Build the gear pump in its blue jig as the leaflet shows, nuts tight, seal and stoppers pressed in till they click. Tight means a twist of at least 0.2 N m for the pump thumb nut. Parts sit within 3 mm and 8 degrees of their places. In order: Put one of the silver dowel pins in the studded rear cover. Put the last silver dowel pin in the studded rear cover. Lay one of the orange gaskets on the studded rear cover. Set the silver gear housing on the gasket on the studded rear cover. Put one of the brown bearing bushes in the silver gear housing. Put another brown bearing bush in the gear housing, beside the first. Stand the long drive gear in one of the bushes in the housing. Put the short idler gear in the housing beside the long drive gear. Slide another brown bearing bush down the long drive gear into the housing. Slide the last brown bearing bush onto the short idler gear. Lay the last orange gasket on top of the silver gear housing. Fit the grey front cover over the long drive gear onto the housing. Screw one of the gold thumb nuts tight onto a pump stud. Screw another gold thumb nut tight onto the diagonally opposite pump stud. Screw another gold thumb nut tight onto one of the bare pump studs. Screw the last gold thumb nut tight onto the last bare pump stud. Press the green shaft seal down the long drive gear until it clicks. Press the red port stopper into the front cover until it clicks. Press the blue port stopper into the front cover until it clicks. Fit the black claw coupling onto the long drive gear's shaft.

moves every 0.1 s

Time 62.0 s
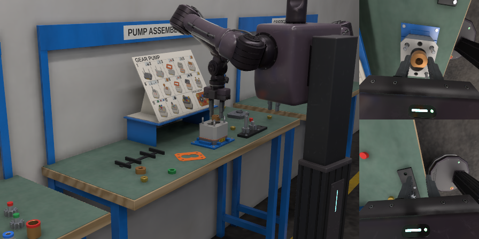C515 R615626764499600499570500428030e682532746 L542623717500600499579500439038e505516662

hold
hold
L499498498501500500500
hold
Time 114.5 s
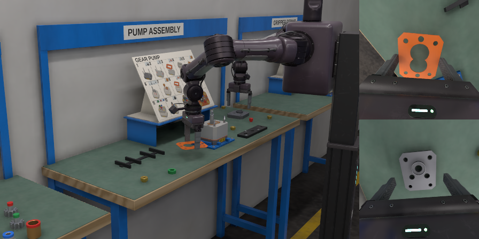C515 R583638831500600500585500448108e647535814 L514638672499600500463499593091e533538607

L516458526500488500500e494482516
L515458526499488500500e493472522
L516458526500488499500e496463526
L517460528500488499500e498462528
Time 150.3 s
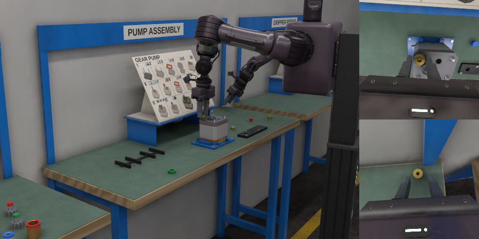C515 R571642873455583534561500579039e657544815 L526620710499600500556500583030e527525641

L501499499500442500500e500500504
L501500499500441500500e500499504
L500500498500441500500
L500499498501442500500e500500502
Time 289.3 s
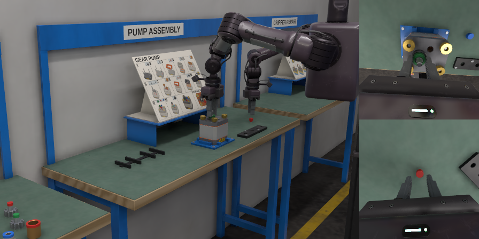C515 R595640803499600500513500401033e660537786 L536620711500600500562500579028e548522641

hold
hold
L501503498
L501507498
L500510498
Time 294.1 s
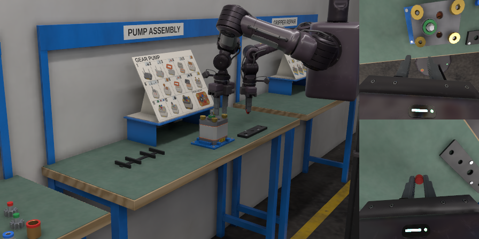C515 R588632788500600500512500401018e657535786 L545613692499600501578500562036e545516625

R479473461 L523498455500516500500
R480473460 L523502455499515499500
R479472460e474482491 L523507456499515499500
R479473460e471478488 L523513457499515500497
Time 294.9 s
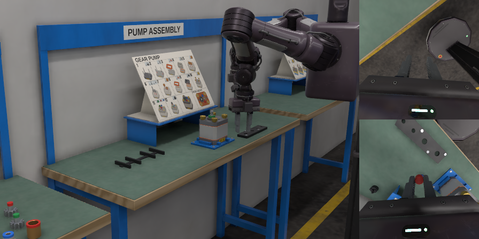C515 R567611753500600500512500401018e636520777 L563622656499600501598501521033e545517594

R476494454e464492476 L514512474499510500500e501519478
R476498455e465499475 L510509480499507500500e501516483
R476500455e465502473 L506505490
R477500454e466504471 L503501497500501500500
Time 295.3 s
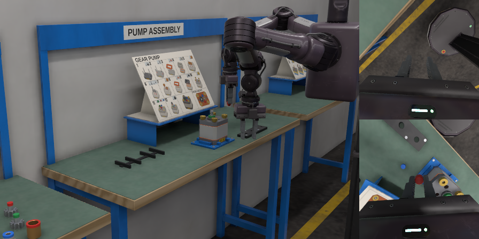C515 R556611733501600500512500401018e621517766 L566626649499600500599501512033e546524586

R477500455e468504469
R477501456e470505467
R480504461e473507468
R485508469
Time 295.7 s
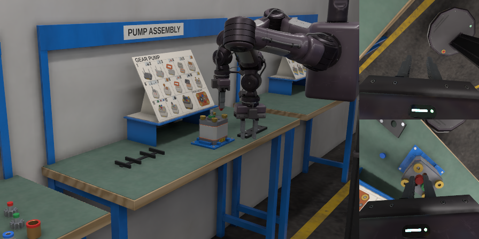C515 R546612715501600500512500401018e608519753 L566626648499600500599501512033e546524586

R492514483
R498516495
R501510501
R502503502
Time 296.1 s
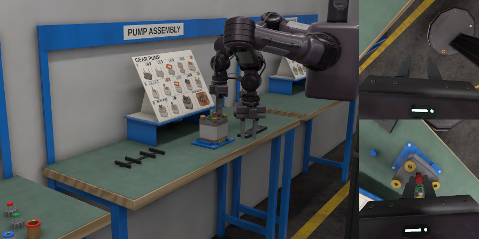C515 R544617712500600500512500401018e604523749 L566626649499600500599501512033e546524586

hold
hold
hold
R502499500
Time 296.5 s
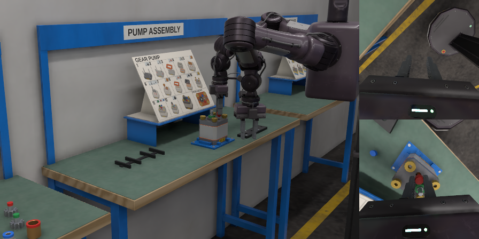C515 R544617712500600500512500401018e604523749 L566626648499600500599501512033e546524586

hold
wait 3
R502500501
R502500502 L502499502
hold
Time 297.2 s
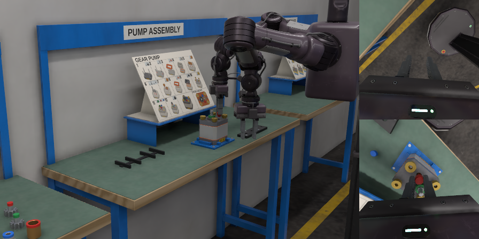C515 R544618712500600500512500401018e604523749 L566626649499600500599501512033e546524587

hold
R502499501
hold
R502500500
R501504500500499500500
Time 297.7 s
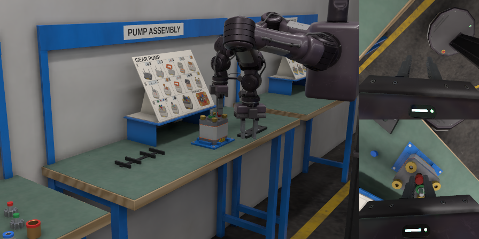C515 R544618712500600500512500401018e604523749 L566626649499600500599501512033e546524587

R501507501
R501506501
R501505501
R501505500
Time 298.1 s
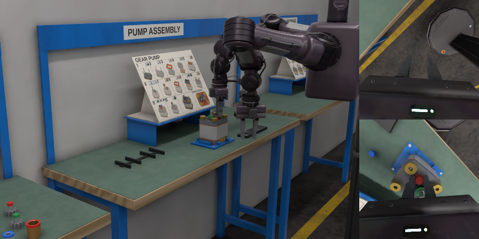C515 R544621713501600500513500401018e604525749 L566626649499600500599501512033e546524587

R502504500
hold
hold
R502502501
R502505501
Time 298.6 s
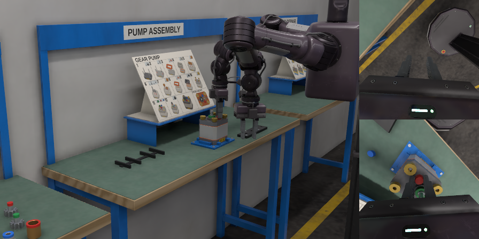C515 R544622712500600500513500401018e603526749 L566626649499600500599501512033e546524587

R502508501
R502510501
R502510501
R502510501
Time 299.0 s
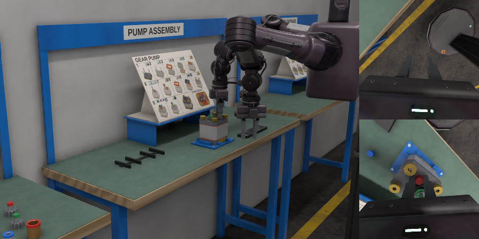C515 R544622712500600500513500401018e603526749 L567626649499600500599501512033e546524587

L500500501
hold
R502507501
R502504501
R502500501
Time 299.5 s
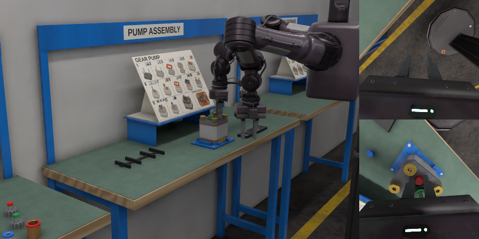C515 R544622712500600500513500401019e603526749 L566626649499600500599501512033e546524587

hold
hold
R503499500
hold
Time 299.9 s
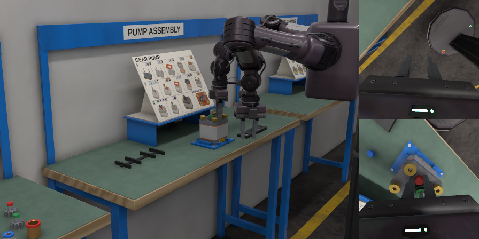C515 R544622712500600500513500401019e603526749 L566626649499600500599501512033e546524587

R502500501500500500510
R502500501500500500508
hold
hold
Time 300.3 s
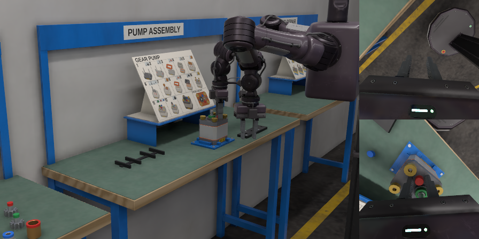C515 R544623713500600500513500401027e603526749 L566626649499600500599501512033e546524587

R501499500
R501495500
R501492500
R501491500
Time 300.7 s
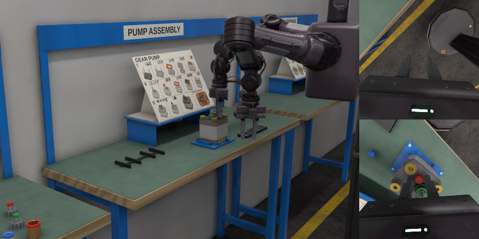C515 R544620713500600500513500401027e604526749 L566626649499600500599501512033e546524587

R501492500e501494498
hold
hold
R502499500
R502499501500500500474
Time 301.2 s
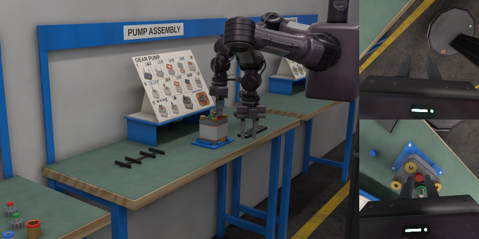C515 R544619713500600500513500401027e604524749 L566626649499600500599501512033e546524587

hold
hold
hold
hold
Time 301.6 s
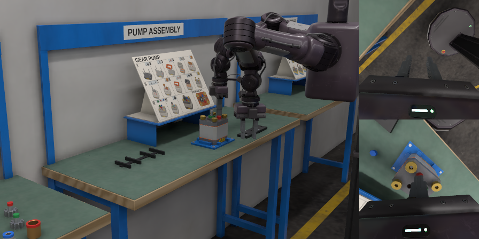C515 R544619713500600500513500401000e604524749 L566626649499600500599501512033e546524587

hold
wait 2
R501502500500500501500
R501505499
R502507500
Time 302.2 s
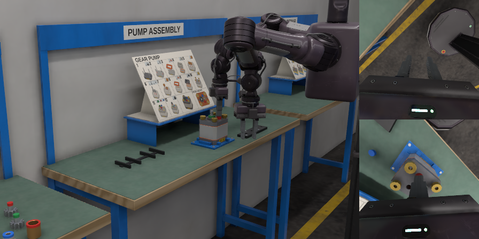C515 R544620712500600500513500401000e604524749 L566626649499600500599501512033e546524587

R501507501
R501509501
R501512501
hold
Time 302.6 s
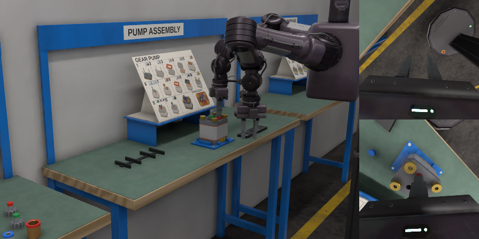C515 R544620712499600500513500401000e604525749 L567626649499600500599501512033e546524587

hold
R502503501
R502495501500500499526
R503493501
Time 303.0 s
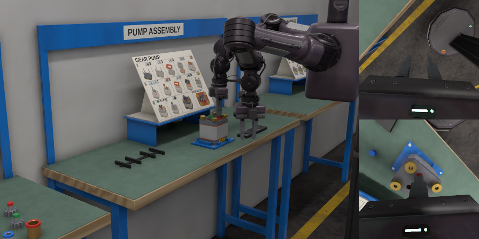C515 R544620713501600500513500401000e604525749 L566626649500600500599500512033e546524587

hold
hold
hold
hold
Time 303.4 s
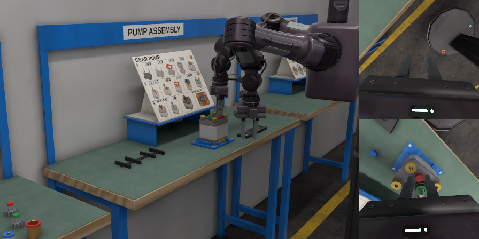C515 R544619712500600500513500401026e604524749 L566626649499600500599501512033e546524587

R500501500
R501503500
R502505501
R502506501
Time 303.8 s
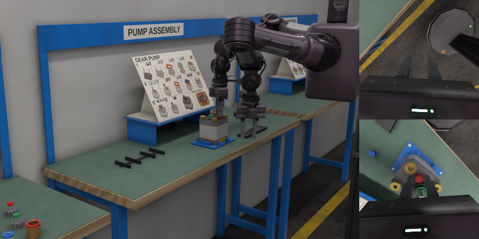C515 R544620712500600500513500401026e604525749 L566626649499600500599501512033e546524587

R501506501
hold
hold
R502500500499500500474
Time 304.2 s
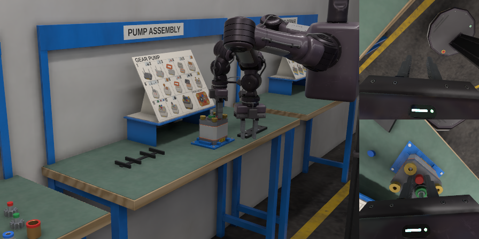C515 R544622713500600500513500401026e603526749 L566626649499600500599501512033e546524587

hold
R502499500500500500500
hold
hold
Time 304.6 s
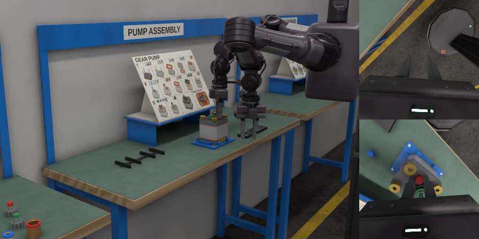C515 R544622712501600499513499401019e603526749 L566626649499600500599501512033e546524587

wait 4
R501498501
R501497501
hold
hold
R502499500
hold
hold
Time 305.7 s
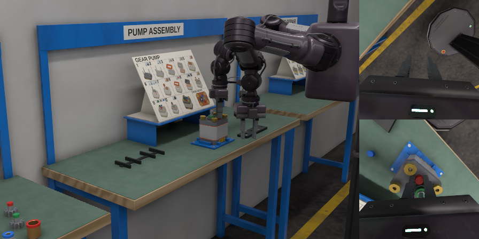C515 R544622712501600499513499401018e604526749 L566626649499600500599501512033e546524587

hold
R502499500500500500510
R502499500500500500508
hold
hold
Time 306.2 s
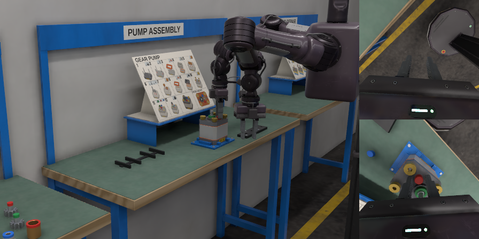C515 R544622712501600499513499401028e604526749 L566626649499600500599501512033e546524587

hold
hold
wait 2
R503488505
R506478511500498501506
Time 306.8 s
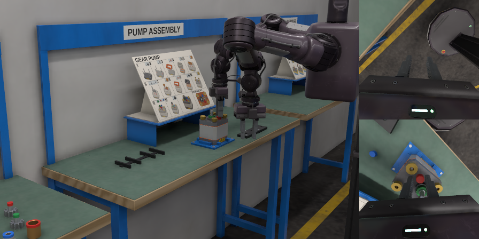C515 R545618714500600500513500401026e604525750 L566626649500600500599500512033e546524587

R513479524500497501500
R520487537500496500511
R522492544500495500500e525492528
R523495545500495500505e526491525
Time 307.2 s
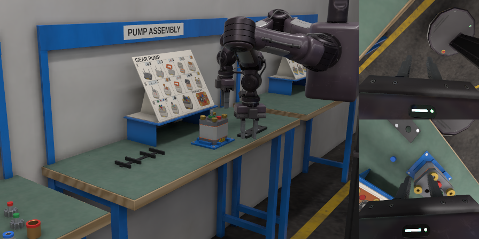C515 R553613730500600500520500402042e614520761 L566626649499600500599501512033e546524587

R523497544500495500500
R522500543500495500504
R522507543500495499500
R522514542500495499500
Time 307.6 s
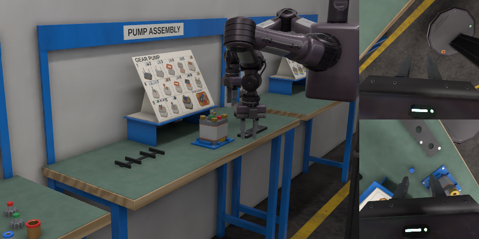C515 R562615748500600499527499404046e627519771 L566626649499600500599501512033e546524587

R520520540500495500500e519508515
R519524538501495500500e516508512
R519526537501496500500
R519526535500496500503e517519513
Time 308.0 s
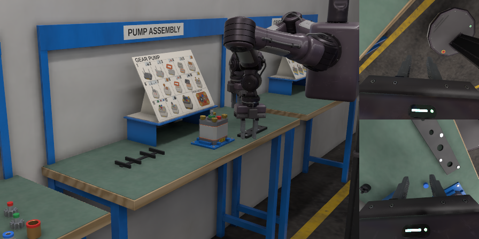C515 R571626765501600500534499406046e636523778 L566626649499600500599501512033e546524587

R518523533500496501500e517519512
R516520529500496501500e512515508
R512516523501497500500e507513505
R509511517501498500500e506512504
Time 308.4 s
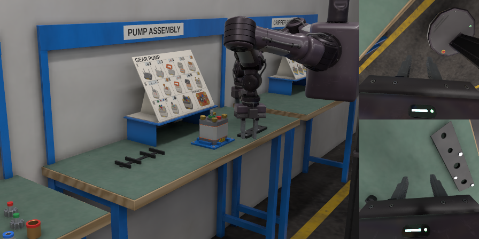C515 R577635777500600500539500408049e642530782 L566626649499600500599501512033e546524587

R505505508e503508502
R502501501e499503500
Re496503499
hold
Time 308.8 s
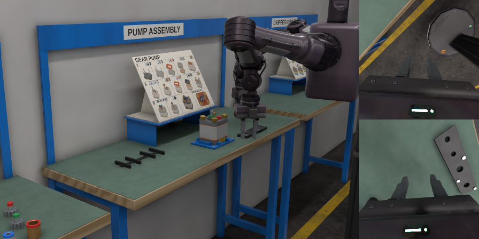C515 R578636778500600500540500408049e644532783 L566626649499600500599501512033e546524587

hold
hold
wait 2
R500498498
hold
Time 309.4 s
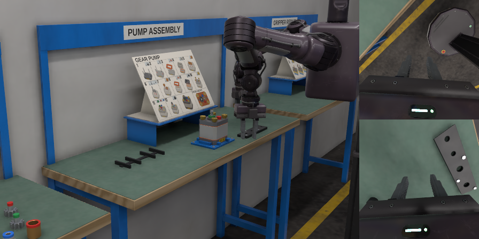C515 R577635778500600500539500408049e644532783 L566626649499600500599501512033e546524587

R500499499
hold
hold
B502499500
B508496500
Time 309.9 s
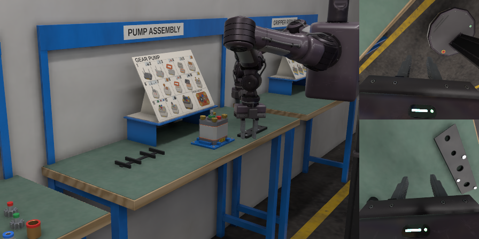C515 R577635778500600500539500408049e644532783 L566626650499600500599501512033e546524587

B518492500
B527488500
B534484500
B540481500
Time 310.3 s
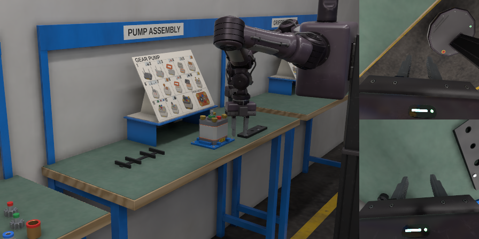C515 R568636789500600500539500408049e636532792 L557626661500600500599500512033e539524596

B544480501
B545479501
B544479500
B543480500
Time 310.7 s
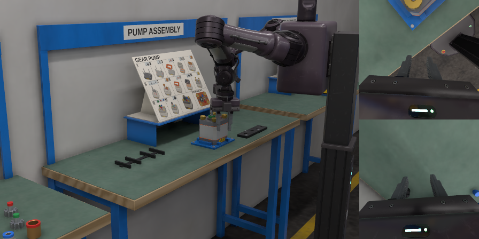C515 R555636807500600500540500408049e623532809 L544626678499600500599501512033e526524613

B539483500
B533485500
B525488500
B517492501
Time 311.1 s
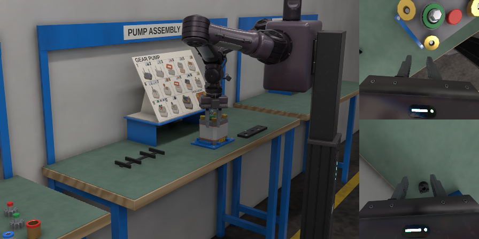C515 R546636819500600500540500408049e613532822 L535626690500600500599500512033e516524626

hold
hold
hold
hold
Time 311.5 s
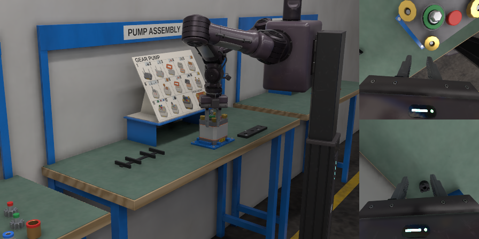C515 R546635818500600500540500408049e612532824 L535626689499600500599501513033e515524627

hold
hold
hold
hold
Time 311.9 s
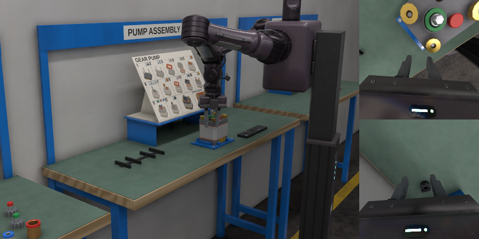C515 R545636819500600500540500408049e612532823 L535626690500600500599500513033e515524627

hold
hold
L501487499
L501474501
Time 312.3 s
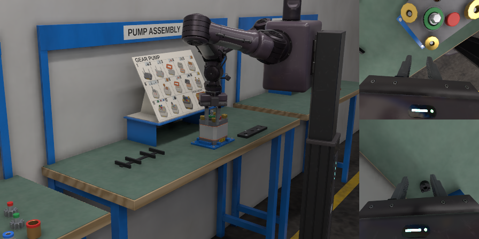C515 R545635819500600500540500408049e612532824 L535622690499600500599501513033e515523627

L503464507
L505462514
L509472528e497478531
L512486541
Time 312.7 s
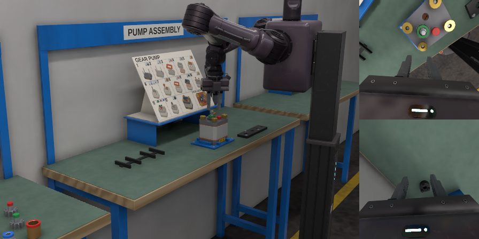C515 R545635819500600500540500408049e612532823 L538609699499600500599501513033e516514631

L513495548
L514499549
L515500548
L515500546
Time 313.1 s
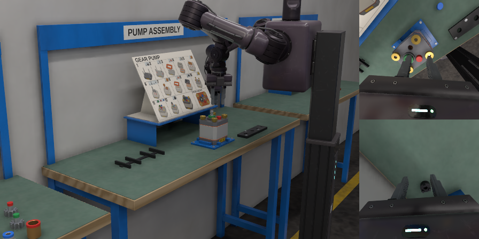C515 R545636819500600500540500408049e612532824 L544609721499600499599501513033e514512656

L514503545e506501550
L513508544e508504548
L511520539e507513543
L509532532e506521538
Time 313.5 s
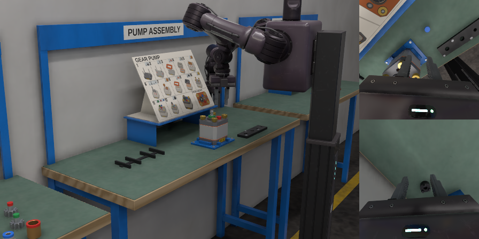C515 R545636819500600500540500408049e612532823 L549615739499600499599501513033e518514678

L507539525e506525534
L505541521e506526530
L505540518
L505535515501501500500
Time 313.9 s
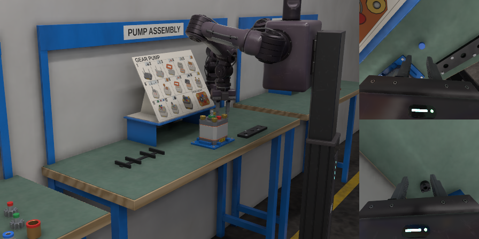C515 R545635819500600500540500408049e612532823 L552633749500600499599501512033e521525692

L504527512
L502520509501500500500
L501510504
L501503499
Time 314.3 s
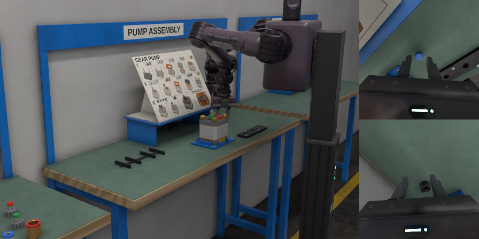C515 R545636819500600500540500408049e612532823 L553640753500600500599500512033e523532697

hold
hold
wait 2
L500499498
hold
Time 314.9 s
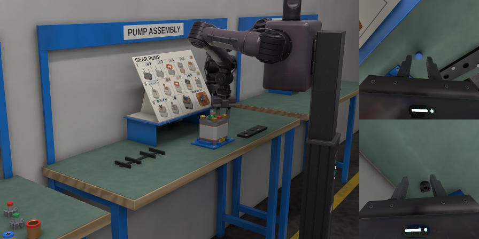C515 R545636819500600500540500408049e612532823 L553640753500600500599500512033e523532697

L500499498
hold
hold
L500509497
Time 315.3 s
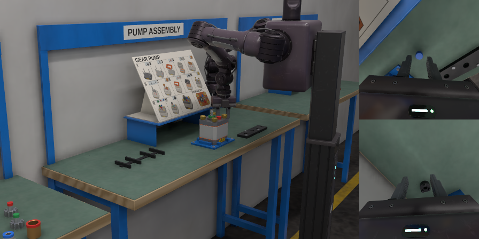C515 R545635819500600500540500408049e612532823 L553640752500600500599500512033e523532696

L501518496
L501518497
L501513498
L501507499
